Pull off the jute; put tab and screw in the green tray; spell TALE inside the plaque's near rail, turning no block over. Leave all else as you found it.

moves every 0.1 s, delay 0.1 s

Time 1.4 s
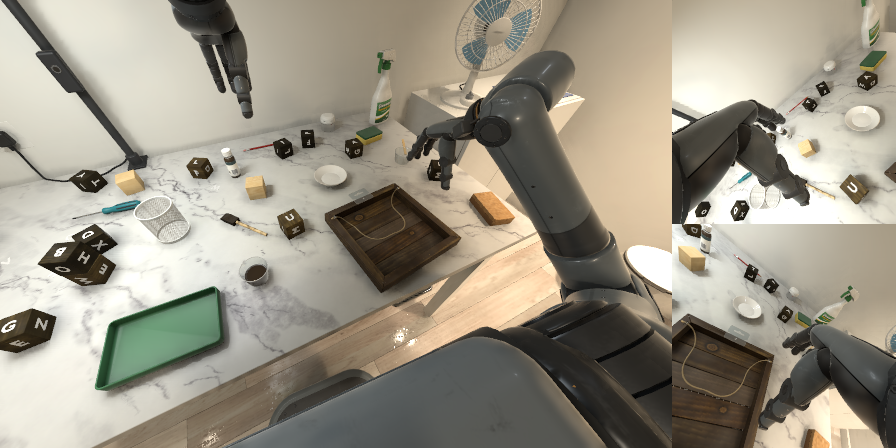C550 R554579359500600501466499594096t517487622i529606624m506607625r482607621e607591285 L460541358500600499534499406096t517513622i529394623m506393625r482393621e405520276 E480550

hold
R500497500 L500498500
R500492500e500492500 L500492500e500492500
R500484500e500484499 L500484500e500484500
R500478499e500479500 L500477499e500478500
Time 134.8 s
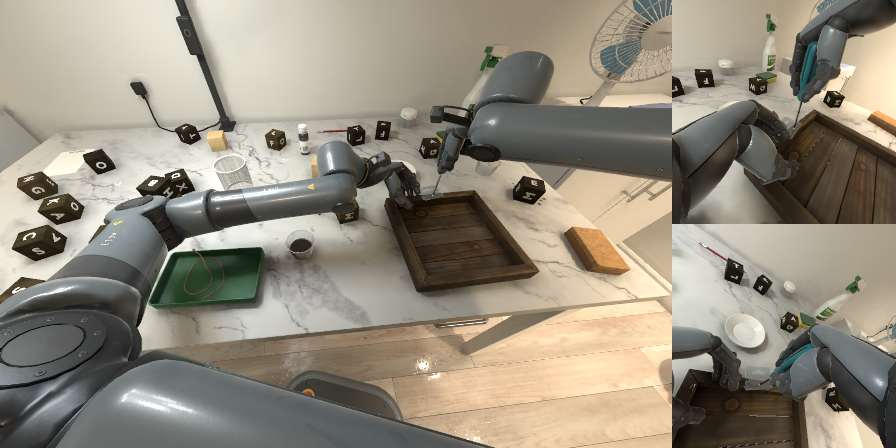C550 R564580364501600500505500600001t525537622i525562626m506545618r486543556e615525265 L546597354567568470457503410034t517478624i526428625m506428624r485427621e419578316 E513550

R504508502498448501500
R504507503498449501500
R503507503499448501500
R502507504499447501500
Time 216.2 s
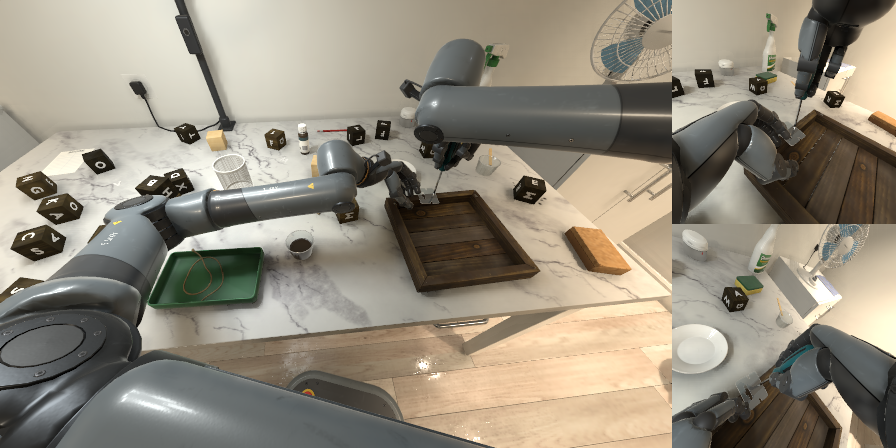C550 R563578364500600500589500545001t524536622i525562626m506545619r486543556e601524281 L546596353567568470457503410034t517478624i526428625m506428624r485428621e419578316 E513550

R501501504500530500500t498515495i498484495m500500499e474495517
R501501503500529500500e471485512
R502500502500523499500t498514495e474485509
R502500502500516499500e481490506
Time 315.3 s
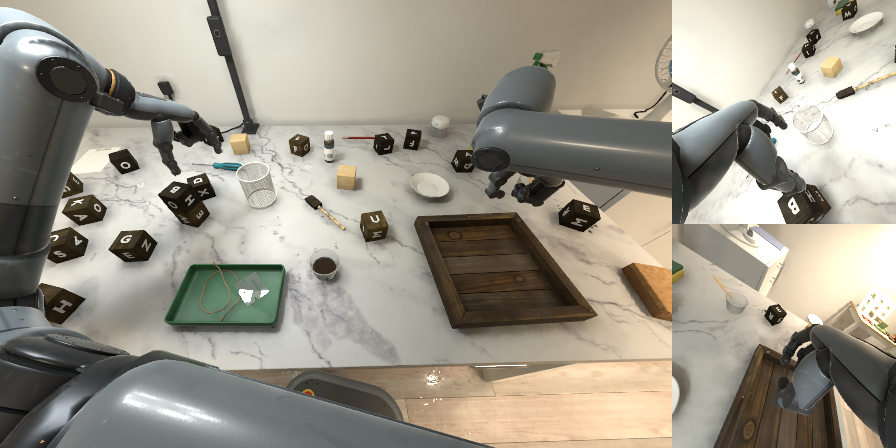C550 R588586338502600509599499490008t517529608i525563609m506544575r487540567e616528265 L427569355500600500450500413054t517501623i528406625m506456575r487460567e384580275 E513550

R497541500501499500500e501514507
R499535500e501514506
R499528500e500511505 L501500500
R500521500501500500500
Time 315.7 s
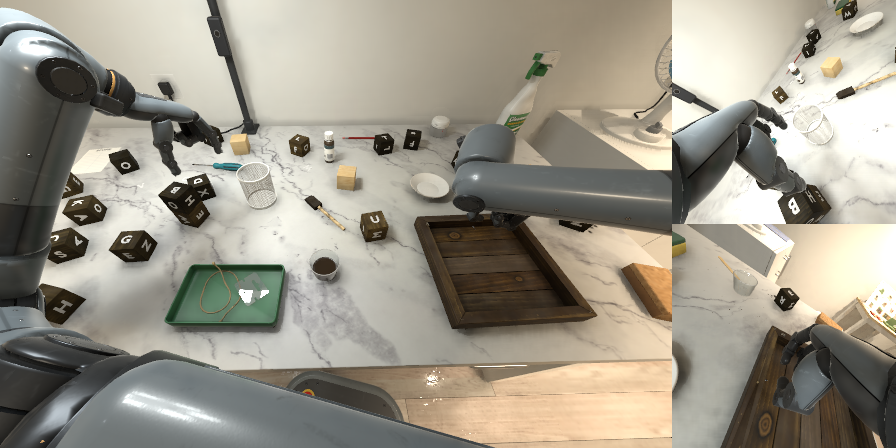C550 R587603338501600509600499491008t517529608i525563609m506544575r487540567e616534268 L427569355500600500450500413054t517501623i528406625m506456575r487460567e384580275 E513550

R500513500
R500508499
hold
hold
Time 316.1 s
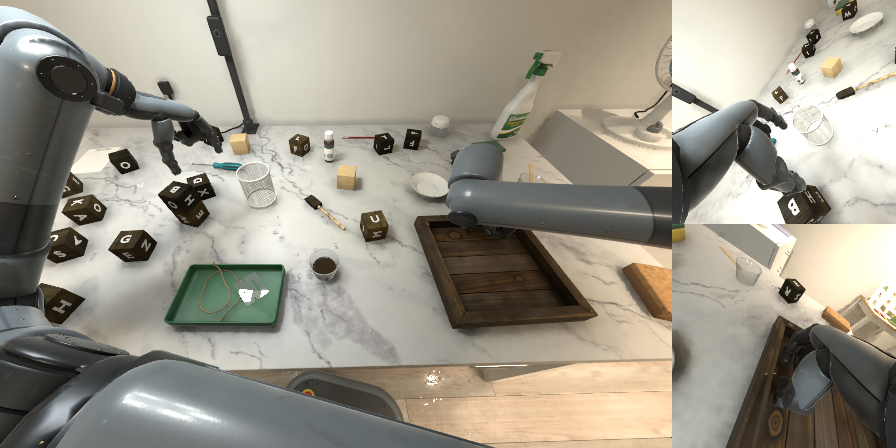C550 R587608338502599510600499491008t517529608i525563609m506544575r487540567e616536268 L427569355500600500450500413054t517501623i528406625m506456575r487460567e384580275 E513550

hold
R500501502
R499502503
R499503503
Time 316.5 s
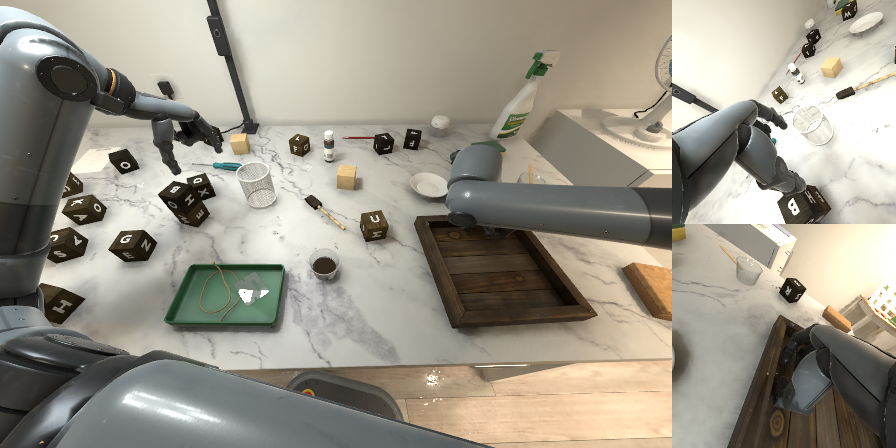C550 R586609339501599510600499491008t517529608i525563609m506544575r487540567e616536269 L427569355500600500450500413054t517501623i528406625m506456575r487460567e384580275 E513550

R499502503
hold
R500501500
hold
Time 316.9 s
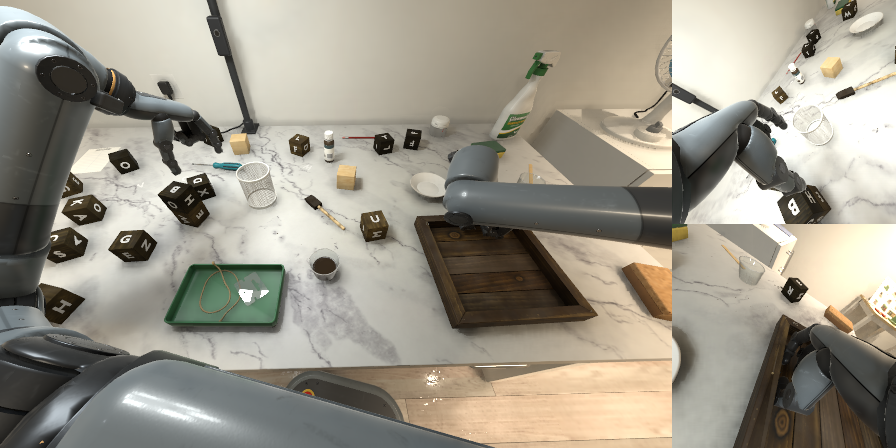C550 R586609339502599510600499491008t517529608i525563609m506544575r487540567e615536270 L427569355500600500450499413054t517501623i528406625m506456575r487460567e384580275 E513550

R500500500
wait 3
R500501500
hold
R500502500
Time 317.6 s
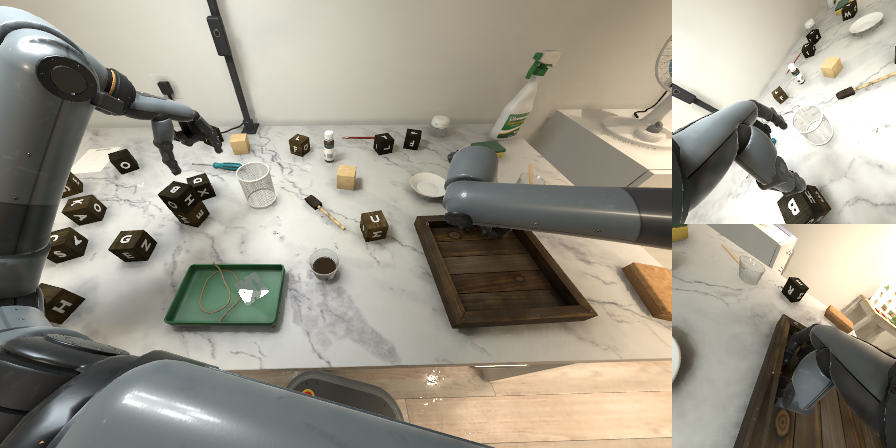C550 R586610339502599510600499491008t517529608i525563609m506544575r487540567e615537270 L427569355500600500450500413054t517501623i528406625m506456575r487460567e384580275 E513550

hold
R500501499
R500501499
R500502500
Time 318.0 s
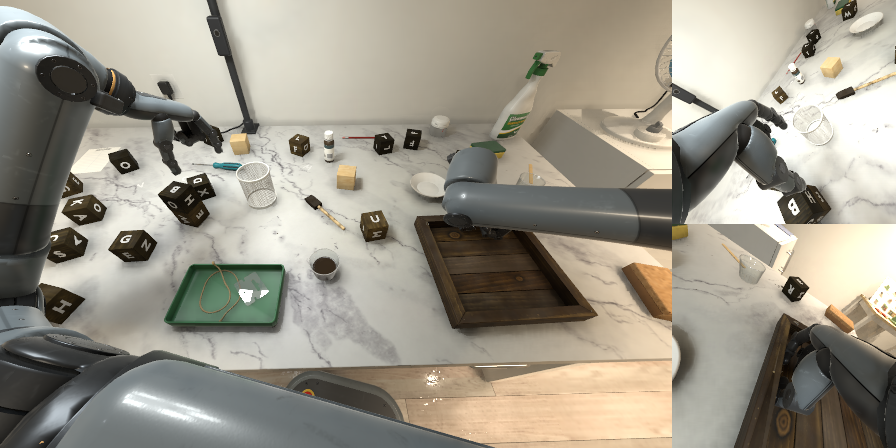C550 R586610339502599510600499491008t517529608i525563609m506544575r487540567e615537270 L427569355500600500450500413054t517501623i528406625m506456575r487460567e384580275 E513550

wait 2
Rt500501499
R500500500500501500500
R500501501500503500500t500501500
R500501502500504500500
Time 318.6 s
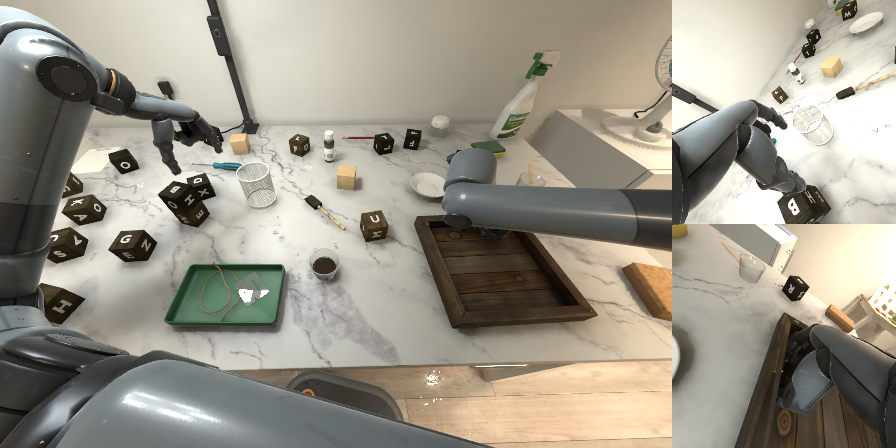C550 R586611339502599510599500490007t517530607i525563609m506544575r487540567e615537270 L427569355500600500450499413054t517501623i528406625m506456575r487460567e384580275 E513550

R500501501500504500500
R500501501t501499500
L500500500
Rt501499501
